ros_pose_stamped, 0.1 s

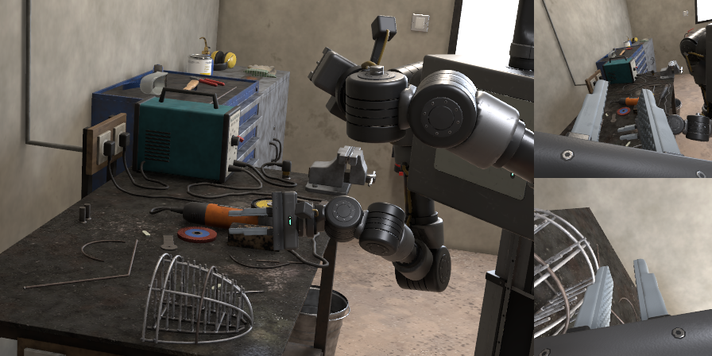R 434 -316 203, 82 -56 -12, -8 -32 94, 22. L 528 70 563, -44 -90 4, -82 38 -43, 30. Camera 1280 993 728, -55 -79 -27, -83 55 8
right_pose: {position: {x: 0.4343, y: -0.3164, z: 0.2031}, orientation: {x: 0.709, y: 0.239, z: 0.397, w: 0.532}}
right_gripper: {position: 0.0224}
left_pose: {position: {x: 0.5284, y: 0.0703, z: 0.5632}, orientation: {x: 0.226, y: -0.654, z: 0.507, w: 0.514}}
left_gripper: {position: 0.0303}

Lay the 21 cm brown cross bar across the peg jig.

finished: true
